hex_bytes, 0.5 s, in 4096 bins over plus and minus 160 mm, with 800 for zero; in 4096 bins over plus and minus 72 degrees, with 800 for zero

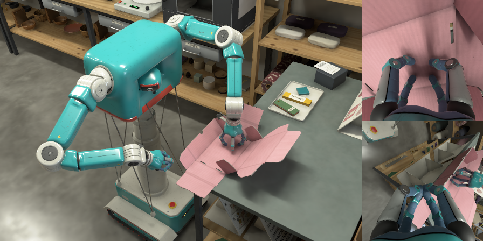R -117 1169 1110, 60 68 43, 80 -51 -31, 2, tips 0 -8 122, 8 0 123, 0 8 122, -7 0 123. L 160 1191 1230, -1 100 -2, 10 2 99, 42, tips 0 26 122, 29 0 123, 0 -29 123, -28 0 123. Base. Camera 1206, -4 65 76, 100 6 0

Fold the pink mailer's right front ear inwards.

88488F94D7BE848802FFC80080080080080080080080080080080080080080080080080080090380083180380E8008048008167FE7FC80080F800800800
